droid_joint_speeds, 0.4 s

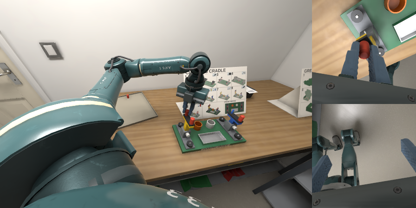R joints -4 124 30 113 131 -96 36, 328 -319 321, 0 0 -100, 0 -100 0, 110. L joints 95 56 -84 111 -83 99 -110, 422 242 161, 0 0 -100, 25 -97 0, 16. Torso joints 326. Base. Head 49 37. Camera 84 65 468, 52 61 -60, 76 -65 0

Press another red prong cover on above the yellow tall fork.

[0.00, 0.00, 0.00, 0.00, 0.00, 0.00, 0.00, 0.00, -0.02, 0.01, -0.01, 0.00, -0.02, -0.02, 0.00, 1.00, -0.001, 0.000, 0.000, 0.000, 0.00, 0.00]
